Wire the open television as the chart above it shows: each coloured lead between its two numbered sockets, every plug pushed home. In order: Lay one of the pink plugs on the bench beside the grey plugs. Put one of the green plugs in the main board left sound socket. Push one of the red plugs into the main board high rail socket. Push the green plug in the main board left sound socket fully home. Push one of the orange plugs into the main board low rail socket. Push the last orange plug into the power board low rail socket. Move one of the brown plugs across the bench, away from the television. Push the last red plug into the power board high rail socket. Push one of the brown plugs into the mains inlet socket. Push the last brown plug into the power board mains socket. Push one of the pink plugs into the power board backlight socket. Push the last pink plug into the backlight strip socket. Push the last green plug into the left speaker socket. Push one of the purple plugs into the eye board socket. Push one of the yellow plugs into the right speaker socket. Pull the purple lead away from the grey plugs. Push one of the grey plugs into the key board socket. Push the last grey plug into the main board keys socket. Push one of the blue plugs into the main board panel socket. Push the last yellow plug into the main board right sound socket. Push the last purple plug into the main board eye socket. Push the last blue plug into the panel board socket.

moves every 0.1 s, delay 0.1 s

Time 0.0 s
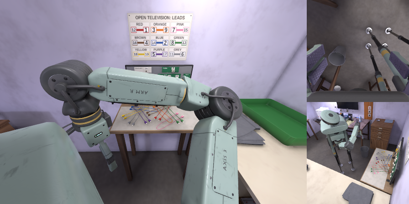C531 R460577300500600500573500432120e546541313 E543531

hold
R500497500
R500490500e500491500
R500482500e500482500
R500476500e500477500
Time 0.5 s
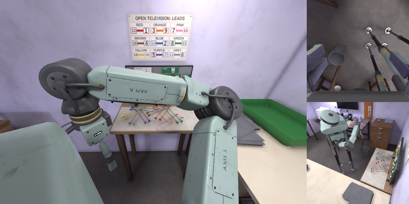C531 R460576300500600500573500432120e546542313 E543531

R500476500e500477499
R500477500e500478499
R500483500e500481501
R500491500e501488502
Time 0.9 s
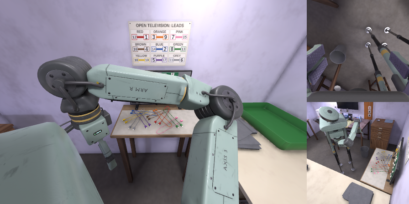C531 R460576300500600500573500432120e546541312 E543531

hold
hold
hold
hold
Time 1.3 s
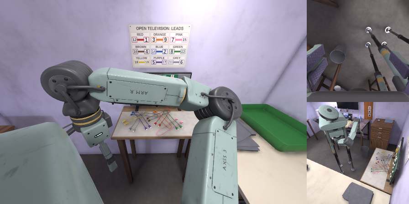C531 R460577300500600500573500432120e546541313 E543531

hold
R500500500 B501499504
B504497513
B508495525
B512493536
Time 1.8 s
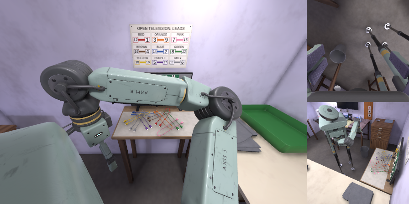C531 R460577300500600500573500432120e546541313 E543531

B515491546
B518488556
B521487563
B523486569
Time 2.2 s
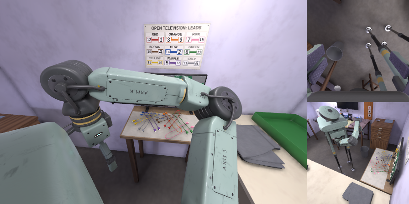C531 R460577300500600500573500432120e546541313 E543531

B525486574
B525486576
B526485578
B526485578
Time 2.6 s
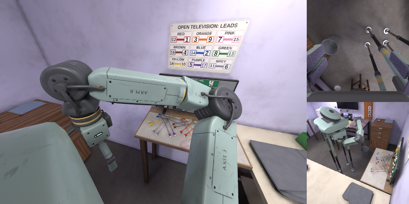C531 R460577300500600500573500432120e546541313 E543531

B524486574
B523486572
B521487567
B519488557
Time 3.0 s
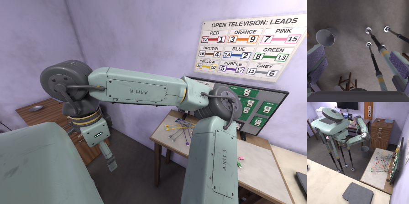C531 R460577300500600500573500432120e546541313 E543531

B516490549
B513492539
B509494529
B506496518
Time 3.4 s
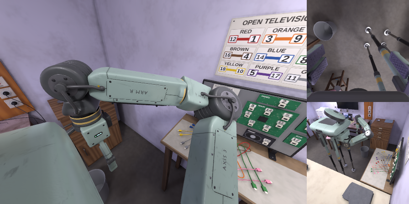C531 R460577300500600500573500432120e546541313 E543531

hold
hold
hold
hold
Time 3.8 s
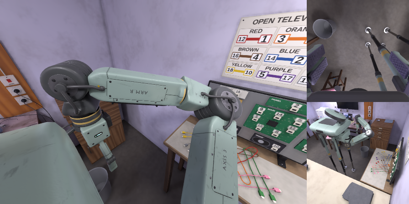C531 R460577300500600500573500432120e546541313 E543531

hold
E497500
E480498
E450496
E415493
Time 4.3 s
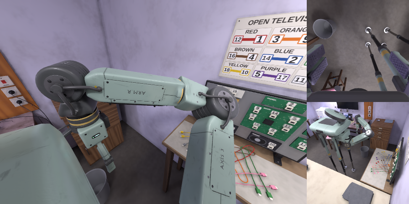C531 R457577298500600500576500434120e543541315 E541531

E387490
E373489
E377489
E397491
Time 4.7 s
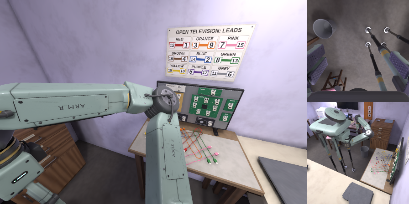C529 R430578271500600500597500475120e500542324 E515528

E430494
hold
hold
hold
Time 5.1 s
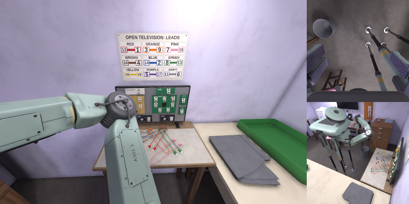C527 R420579249500600500600500505120e471543320 E497527

hold
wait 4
R502501498498501499500
R504502495496501499500e504501502
R506502493494502498500e507501503
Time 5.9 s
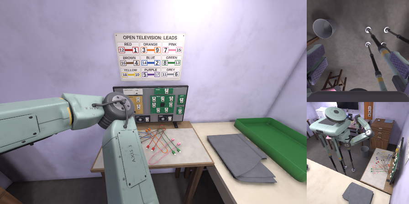C527 R421579248500600499600500505120e470543319 E497527

R509502490492503497500e508502504
R511503487489505496500e511503506
R513502483486506495500e514504507
R515500480484507494500e517505508
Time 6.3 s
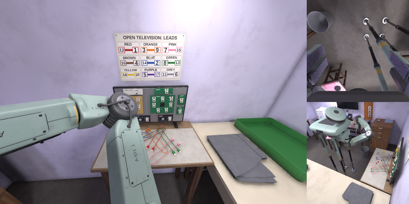C527 R424580243504599488600496501120e474544321 E497527

R517497478482509493500e519506508
R518493475479511491500e522507509
R517489473476513490500e525509510
R515483472474516489500e528510510
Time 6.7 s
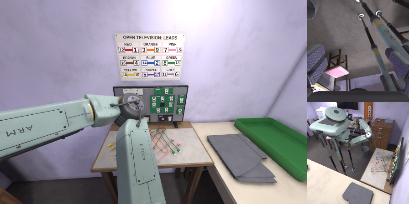C527 R431579234510592462598485490120e481545324 E497527

R513477472473518488500e530510509
R509470474471520487500e533510507
R503464477469522485500e535512507
R497458482468525483500e537512505
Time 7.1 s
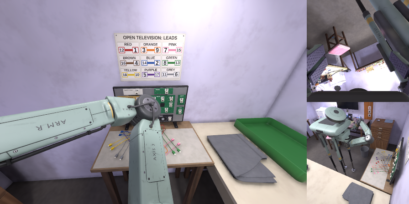C527 R436570222510569428590463476120e494549327 E497527

R490454489466527481500e539513503
R483451499465529479500e542514502
R475451511464531477500e544514499
R469455523464532476500e544515497
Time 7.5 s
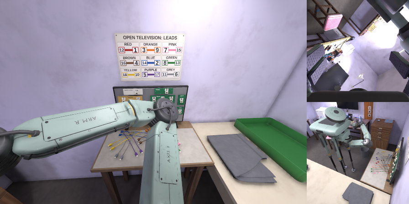C527 R433552217490529405564429471120e510553329 E497527

R465462535464533476500e544515494
R462468545465535478500e543512491
R461476549471534482500e535504489
R461483546481534488500e523494489
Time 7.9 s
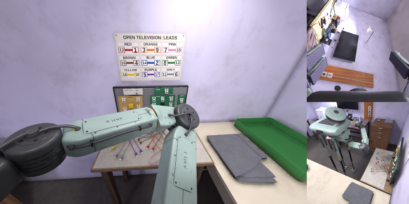C527 R418535230448492415526404494120e528557326 E497527

R463489538494532493500e511485490
R467495530505531495500e501478490
R472499524512529494500e495474490
R479506520517527491500e492472490
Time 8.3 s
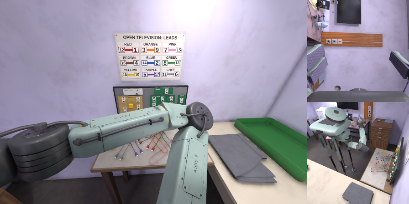C527 R403530247415491448512401498120e534550321 E497527

R487515520518525487500e493473489
R496522532513526482500e498476487
R506528556499531477500e511482483
R521531585479540477500e527492480
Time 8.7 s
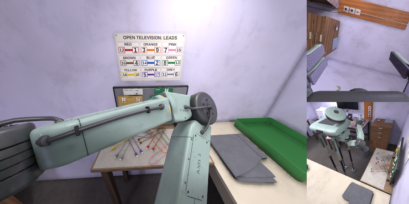C527 R397536257403516484489404475120e532540316 E497527

R535530600464547484500
R545526595459549492500
R552525584460548497500
R558525572464547500500
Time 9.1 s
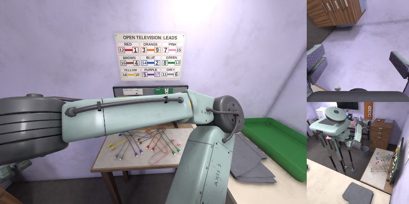C527 R410548295414543529467412534120e546540308 E497527

R564525564466547502500
R568525553468547503500
R569524542471545504500e526504472
R569522533473544505500e524505473
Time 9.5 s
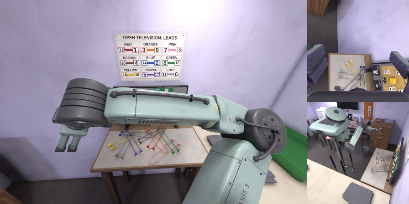C527 R436559322441562551510443581120e560543297 E497527

R566519524477542506500e521505474
R563518516480540505500e518503474
R559516510482537504500e516502474
R554514505484534504500e513502476
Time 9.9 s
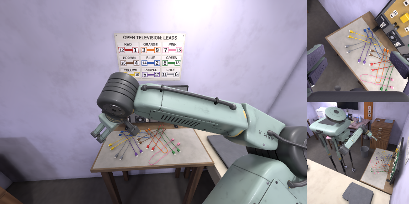C527 R465567332467577554563475574120e570546286 E497527

R550513501485533504500e512502478
R545511498487529504500e510502479
R539509496490526503500e509502481
R534507495491523502500e507501483
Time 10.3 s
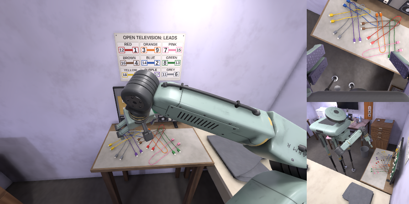C527 R486573333486587547591493541120e576548276 E497527

R528506495493519501500e505500486
R522505495494515501500e504500489
R517504495495512501500e504501491
R512502496497509501500e502501494
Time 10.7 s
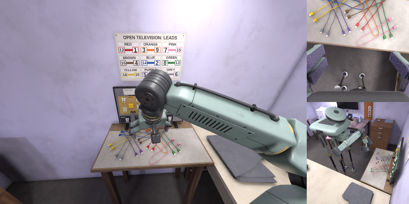C527 R498576330495592540599499514120e579549269 E497527

R507501498498505500500
hold
hold
hold
